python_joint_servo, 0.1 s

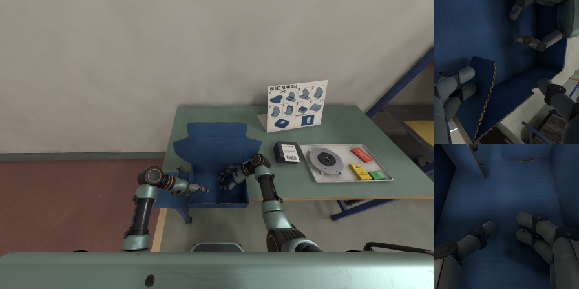R joints 9 -6 78 41 -93 0, 439 -23 826, -10 73 -68, 99 6 -8, 25, tips 0 -22 145, 12 21 147, -12 20 145. L joints -10 1 113 45 -97 91, 366 81 891, 3 -69 -73, -15 -72 68, 80, tips 0 50 145, 12 -48 146, -12 -47 147. Torso joints 789. Base. Head 0 52. Camera 122 -1 1545, 62 0 -78, 0 -100 0
right.servo_j([0.160, -0.105, 1.362, 0.719, -1.623, -0.002])
right.gripper.move(0.025)
right.move_thumb(0.000, -0.022, 0.145)
right.move_index(0.012, 0.021, 0.147)
right.move_middle(-0.012, 0.020, 0.145)
left.servo_j([-0.168, 0.019, 1.969, 0.785, -1.699, 1.584])
left.gripper.move(0.080)
left.move_thumb(0.000, 0.050, 0.145)
left.move_index(0.012, -0.048, 0.146)
left.move_middle(-0.012, -0.047, 0.147)
torso.move(0.789)
base.move(0.000, 0.000, 0.000)
head.move(0.000, 0.900)

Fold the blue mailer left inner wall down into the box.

right.servo_j([0.172, -0.105, 1.310, 0.709, -1.608, -0.005])
right.gripper.move(0.041)
right.move_thumb(0.000, -0.023, 0.146)
right.move_index(0.012, 0.021, 0.146)
right.move_middle(-0.012, 0.051, 0.151)
left.servo_j([-0.235, 0.134, 2.062, 0.785, -1.645, 1.647])
left.move_thumb(0.000, 0.050, 0.146)
torso.move(0.788)
head.move(-0.002, 0.899)
